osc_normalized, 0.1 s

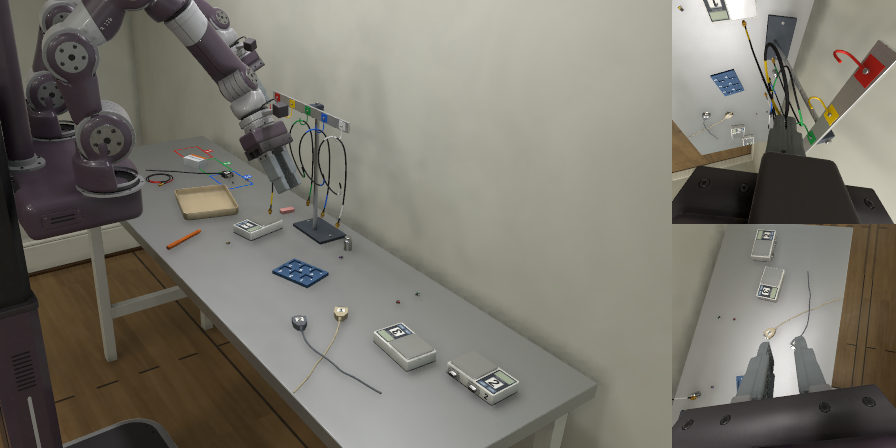R 358 -375 314, 19 -54 -82, -95 -33 0, 27. L 537 21 369, 37 -44 -82, 92 3 40, 1. Base. Camera -318 -1441 819, 54 72 -43, 81 -59 3

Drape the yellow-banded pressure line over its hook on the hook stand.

[0.000, 0.000, 0.000, 0.000, 0.000, 0.000, 0.42, 0.000, 0.000, 0.000, 0.000, 0.000, 0.000, 1.00, 0.000, 0.000, 0.000]
